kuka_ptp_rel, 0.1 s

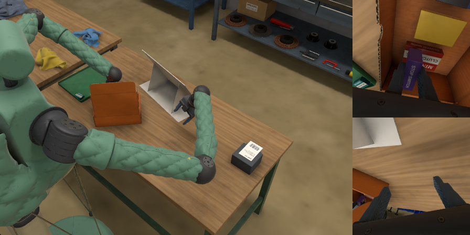R joints 55 41 -66 88 94 -85 48, 777 -173 895, -29 42 -86, -19 -91 -38, 80. L joints 89 45 -121 113 83 -76 27, 605 248 861, -21 21 -95, -67 -74 -1, 23. Torso joints 795. Base. Camera -254 -1037 2251, 53 46 -71, 66 -75 1

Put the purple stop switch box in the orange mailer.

L: PTP_REL {A1 -0.21, A2 -0.41, A3 0.30, A4 -0.65, A5 1.26, A6 -0.94, A7 3.39}
L: GRIP(11.9)
